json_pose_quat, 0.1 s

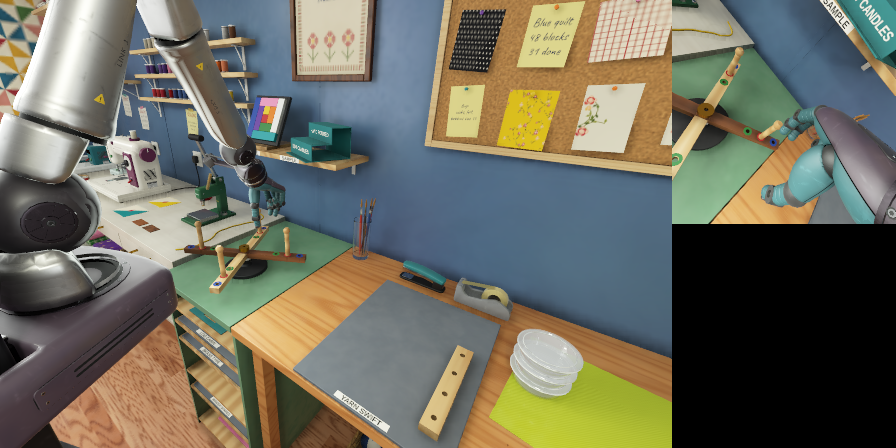R 519 -60 1002, 1 0 -100, 100 -4 1, 70, tips 15 4 124, 23 90 125, 7 89 125, -10 41 66, -22 39 60. Base. Camera -187 -437 1328, 89 22 -40, 25 -97 2
{"arm": {"position": [0.519, -0.060, 1.002], "rotation": [0.004, 0.723, 0.691, 0.002], "gripper": 0.070, "thumb": [0.015, 0.004, 0.124], "index": [0.023, 0.090, 0.125], "middle": [0.007, 0.089, 0.125], "ring": [-0.010, 0.041, 0.066], "little": [-0.022, 0.039, 0.060]}, "base": [0.000, 0.000, 0.000]}

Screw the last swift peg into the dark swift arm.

{"arm": {"position": [0.487, -0.055, 1.008], "rotation": [0.002, 0.722, 0.692, 0.001], "thumb": [0.015, 0.005, 0.124], "index": [0.023, 0.089, 0.125], "middle": [0.006, 0.089, 0.125], "ring": [-0.010, 0.041, 0.065]}}
